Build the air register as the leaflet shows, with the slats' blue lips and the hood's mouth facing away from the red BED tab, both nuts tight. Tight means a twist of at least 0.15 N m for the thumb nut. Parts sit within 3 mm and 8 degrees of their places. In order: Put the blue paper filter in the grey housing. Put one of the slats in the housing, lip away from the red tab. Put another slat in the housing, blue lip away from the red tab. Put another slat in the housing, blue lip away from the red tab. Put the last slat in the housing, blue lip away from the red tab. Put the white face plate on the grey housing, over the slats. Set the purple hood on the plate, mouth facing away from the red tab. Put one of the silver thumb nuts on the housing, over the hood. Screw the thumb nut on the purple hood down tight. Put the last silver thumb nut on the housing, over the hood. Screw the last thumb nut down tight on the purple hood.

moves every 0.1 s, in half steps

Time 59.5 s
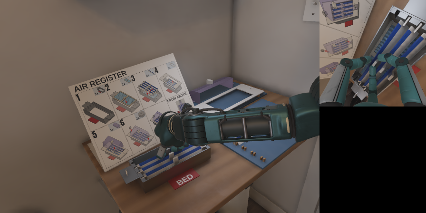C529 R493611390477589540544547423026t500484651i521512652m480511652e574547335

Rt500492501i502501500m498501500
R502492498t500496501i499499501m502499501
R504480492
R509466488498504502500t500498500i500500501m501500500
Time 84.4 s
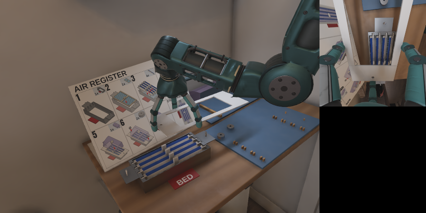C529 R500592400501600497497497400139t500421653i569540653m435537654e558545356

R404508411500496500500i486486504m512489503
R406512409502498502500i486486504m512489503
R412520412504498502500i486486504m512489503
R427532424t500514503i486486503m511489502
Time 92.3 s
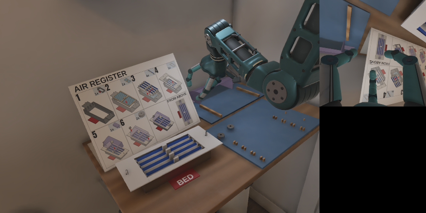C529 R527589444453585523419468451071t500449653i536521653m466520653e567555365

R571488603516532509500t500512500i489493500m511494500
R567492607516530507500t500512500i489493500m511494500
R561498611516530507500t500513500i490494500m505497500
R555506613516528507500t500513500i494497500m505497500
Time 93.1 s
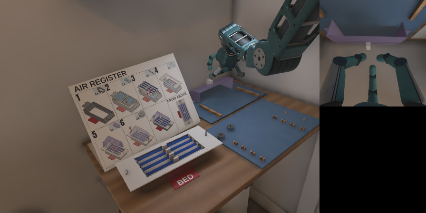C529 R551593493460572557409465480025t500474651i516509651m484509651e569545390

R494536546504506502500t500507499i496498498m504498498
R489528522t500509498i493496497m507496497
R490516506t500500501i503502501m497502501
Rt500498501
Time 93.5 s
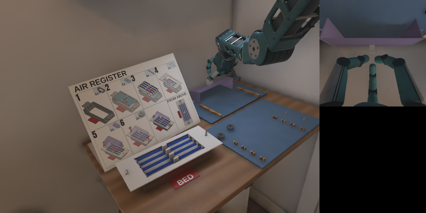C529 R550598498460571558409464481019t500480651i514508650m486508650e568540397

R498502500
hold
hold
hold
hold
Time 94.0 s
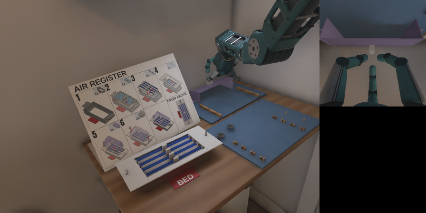C529 R550598498460571558408464481028t500478652i519511652m481511652e568540397

R498510506
R495520514500502500500
R493526518
R491528516
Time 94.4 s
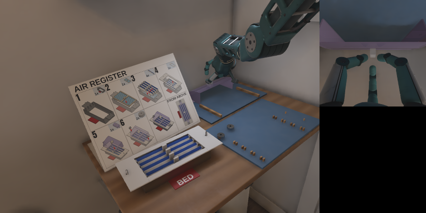C529 R549603501461571559408464482028t500478652i519511652m481511652e567537401

R491522514
R494514510
R496508504
hold
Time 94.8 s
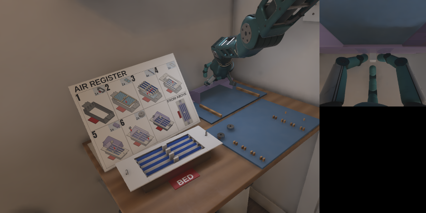C529 R548606503461571559408464482028t500478652i519511652m481511652e565532406

hold
Rt500502500i498499500m502499500
Rt500504500i496498500m504498500
hold
Rt500504500i496498500m504498500
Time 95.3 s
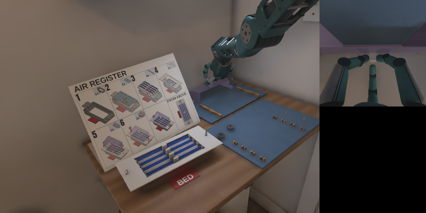C529 R548606503461571559408464482021t500481652i516509652m484510652e565532406

Rt500504500i496498500m504498500
Ri496498500m504498500
Ri498499500m504498500
Rt500499500i500500499m504498500
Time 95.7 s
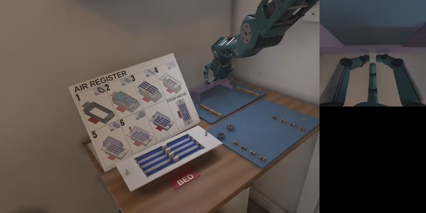C529 R548606503461571559408464482015t500483652i514508653m488507652e565532406

Ri500500499m504498500
Rm504498500
Rm504497500
Rm504497500
hold
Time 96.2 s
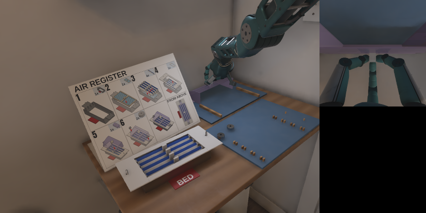C529 R548606503461571559408464482012t500482652i514508652m493504653e565532406

Rt500506497i493496496m507496495
Rt500509496i489493494m511494492
Rt500510496i488493494m511494492
Rt500510496i487492493m512493492
Rt500512494i485491491m514492490
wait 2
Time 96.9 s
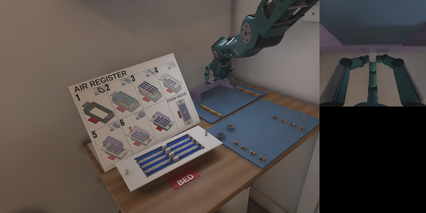C529 R548606503461571559408464482007t500485651i512507651m495503651e565532406

R500486500502500500500
R502472500502500498500
R508452490500504496500
R517436475498510494500
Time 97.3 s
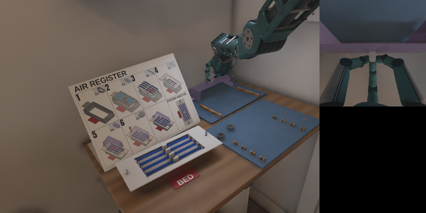C529 R549600502463571559407466483006t500485651i512507651m495503651e566536402

R526432453500526498500t500513493i483490489m515491489
R533434433502542504500t500516492i479488487m518490487
R530442423505556512500t500517491i478488486m519489486
R524450423509564520500
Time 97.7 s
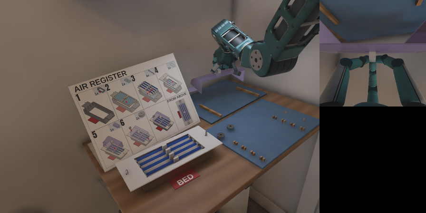C529 R555586489479570568407464509006t500485651i512507651m496502651e566546387

R513460427513566529500
R505466430516566535500
R495474434518562541500
R489478437518558545500
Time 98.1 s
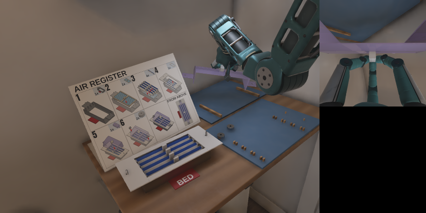C529 R557578474499559581433440543006t500485651i512507651m496502651e567552375

R485482441518556549500
R481486445516554553500
R474492449511550555500
R470496451507548556500
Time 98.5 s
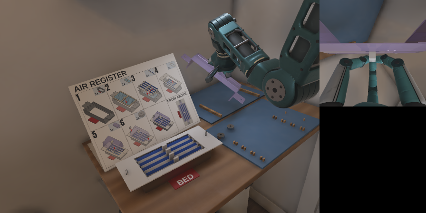C529 R553575461512552585481417553006t500485651i512507651m496502651e568555366

R468502450503548556500m518490487
R468508450497548558500
R466514450491548556500
R462520450483548553500
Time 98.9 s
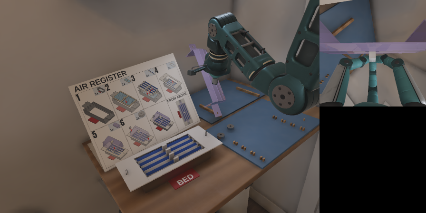C529 R547576452518558580530420551006t500485651i512507651m496502651e569556361

R460528448476548551500
R460530448472550547500
R458530450468550545500
R458526452464550542500
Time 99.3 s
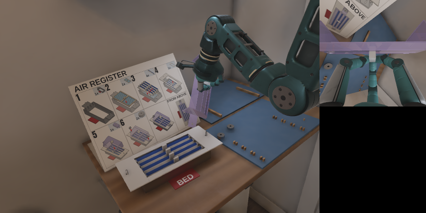C529 R537583438519580556577452542006t500485651i512507651m496502651e568556361

R456522452458550538500
R454518454454550534500t500517490i478488485m517490488
R450510454451548528500
R446506451445546521500
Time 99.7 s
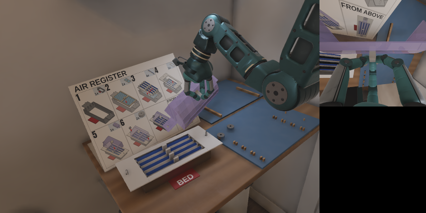C529 R528588428512596525596482523006t500485651i512507651m496502651e566554366

R443498445441540511500
R439492437438532501500
R435486429438524489500
R434484421441516481500
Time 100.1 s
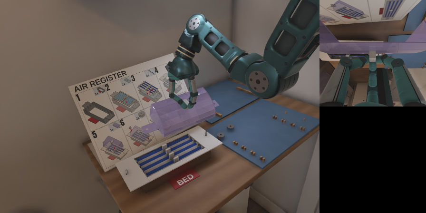C529 R513587412510596472599490499006t500485651i512507651m496502651e558550375

R432484411445506473500
R432486405453498470500
R438496411465492472500
R447508425477490477500
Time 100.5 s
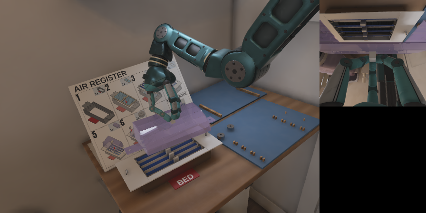C529 R499584391529576442595469506006t500485651i512507651m496502651e545544379

R468520454489492487500
R489528483496496496500
R500522498
R502508502
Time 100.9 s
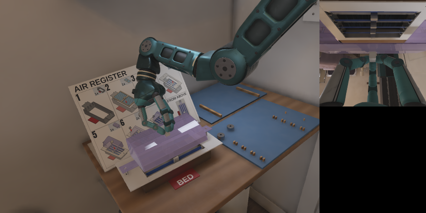C529 R495588385536570439592463512006t500485651i512507651m496502651e540542379

Rm516491488
hold
hold
hold
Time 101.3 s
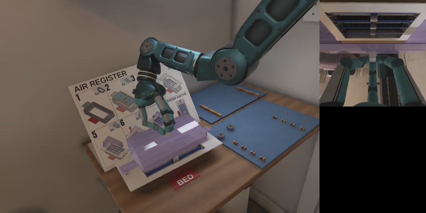C529 R495589385536571439592464512006t500485651i512507651m496502651e540542379

hold
R504500496504500502500
R506500492508500504500
R506502490510502506500
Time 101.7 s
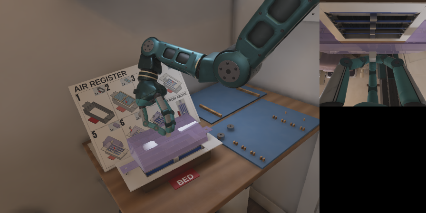C529 R495589385535572440593465511006t500485651i512507651m496502651e542544377

R507506488512502507500
R506510492510500504500
R502512498
R500514500t500518490i478487484m516491489
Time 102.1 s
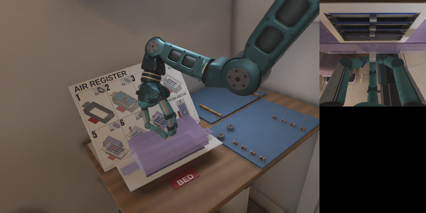C529 R497591383531578446594468508006t500485651i512507651m496502651e545547373

R500516500
R500520500
R500526502
R500526502500500500500t500516492i479488487m520488484
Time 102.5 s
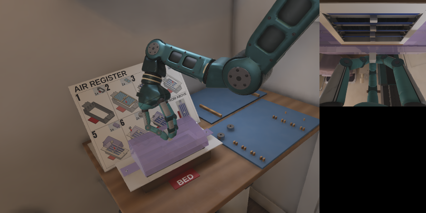C529 R497592383531578445594468508005t500486650i512507650m495503651e545546374

R498526504
hold
hold
hold
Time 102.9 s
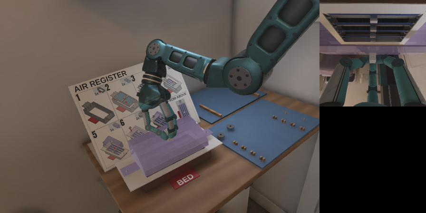C529 R497592383531578445595469508005t500486650i512507650m496503651e545546374

hold
R500512502
R502502500500500500500
R502500500
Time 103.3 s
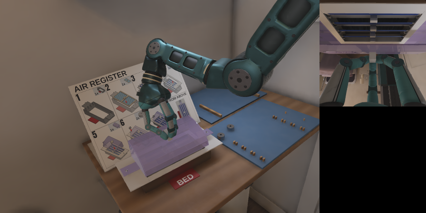C529 R497592383530578446595469508005t500486651i512507650m496502651e545547373

R500496502
R500496504498500498500
R500496506496500498500
R498496508
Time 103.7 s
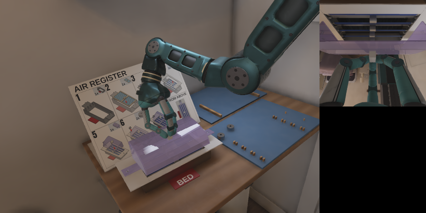C529 R497591384531577444594468509005t500485651i512507651m497502651e545546374

R496498506
R498500504
hold
hold
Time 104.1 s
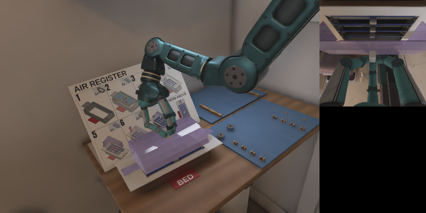C529 R496591385531577444594468509005t500485651i512507651m497502651e544546375

Ri479487486m518490485
hold
hold
R498500502
R498500506
